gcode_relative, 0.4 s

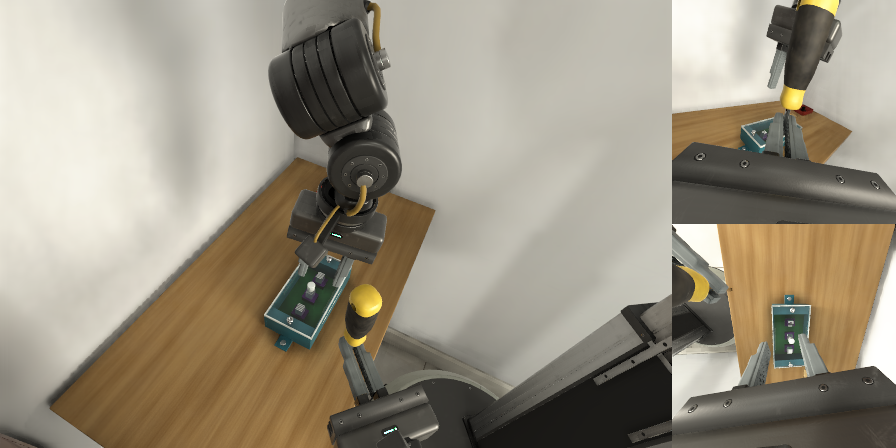R 388 -199 914, 14 0 -99, 93 -35 13, 41. L 361 -95 894, 18 -98 -1, -98 -18 0, 5. Camera 450 83 1326, -17 -66 -73, -98 15 10

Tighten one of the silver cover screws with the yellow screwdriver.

T1 G91 G1 X1.0 Y29.7 Z39.8 A-0.2 B6.5 C32.7 S52.6
T2 G91 G1 X6.1 Y-12.0 Z-0.3 A-0.4 B0.2 C6.9 S0.0
